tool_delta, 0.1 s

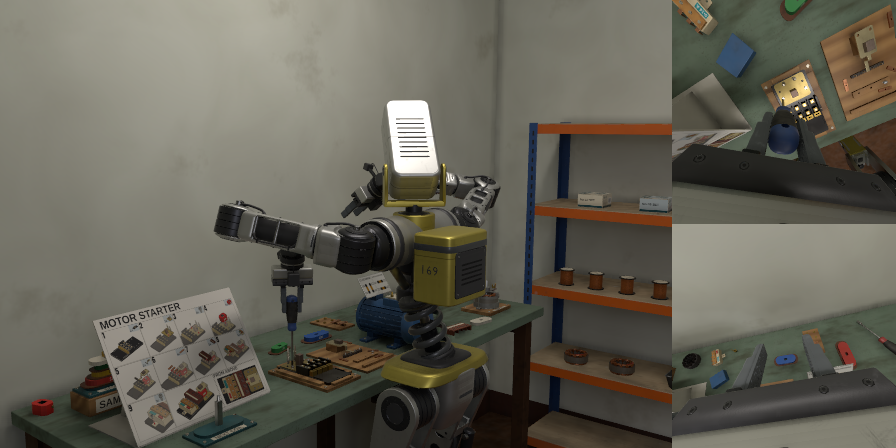R 47 293 2268, -59 62 52, 66 0 75, 50. L -126 521 1961, -3 99 10, 99 1 17, 32. Base. Camera 717, 0 14 99, 100 0 0

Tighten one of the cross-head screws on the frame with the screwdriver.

R500500500 L500500499506499441491 B500500500
